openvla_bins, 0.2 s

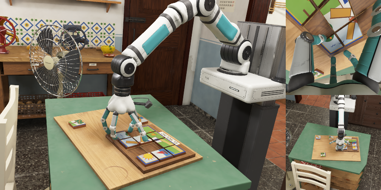R -86 137 981, -8 94 32, -83 12 -55, 68, tips 0 -43 147, 112 -36 129, 24 33 147, -24 33 147, -112 -36 129. Base. Camera 500, 8 -94 -32

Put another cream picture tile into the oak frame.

122 118 128 127 142 133 108 128 128 128 128 128 128 128 128 128 128 128 128 128 128 128 128 128 128
